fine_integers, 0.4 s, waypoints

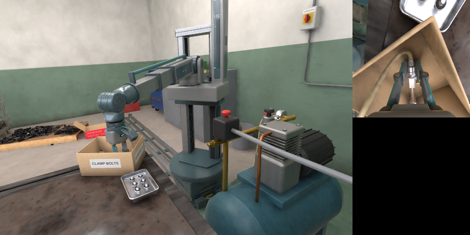R 750 40 25, 0 0 -100, 99 -11 0, 19. Base. Camera 1162 543 366, -82 -49 -29, -50 86 -7
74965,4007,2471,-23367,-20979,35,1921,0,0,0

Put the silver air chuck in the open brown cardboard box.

74954,4016,2509,-23395,-20988,64,3438,-14,-20,-4
